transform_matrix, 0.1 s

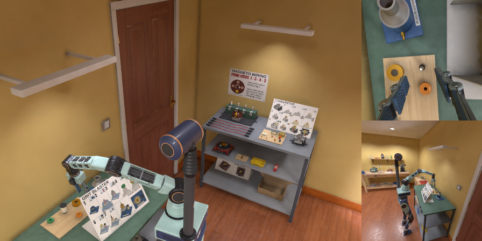R 675 25 996, 0 -21 -98, -100 2 -1, 56. Base. Camera -415 1130 2307, 32 -82 -48, -93 -37 1
matrix: -0.017 -1.000 0.005 0.675 -0.977 0.015 -0.212 0.025 0.212 -0.008 -0.977 0.996; gripper: 0.056
base: 0.000 0.000 0.000

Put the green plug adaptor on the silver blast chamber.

matrix: 0.135 -0.990 0.043 0.681 -0.962 -0.141 -0.235 0.045 0.239 -0.009 -0.971 0.993; gripper: 0.055
